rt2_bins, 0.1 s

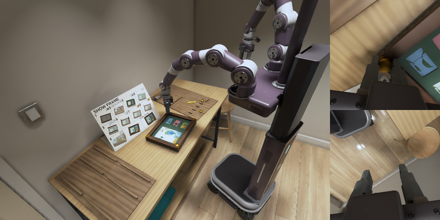R 314 -268 317, 1 0 -100, 98 -18 1, 50. L 526 335 60, 1 0 -100, -84 55 0, 24. Base. Camera -336 969 870, 65 -46 -60, -63 -77 -9

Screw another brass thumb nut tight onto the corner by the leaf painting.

0 128 128 128 128 128 128 118 129 128 128 128 128 128 163 128 128 128
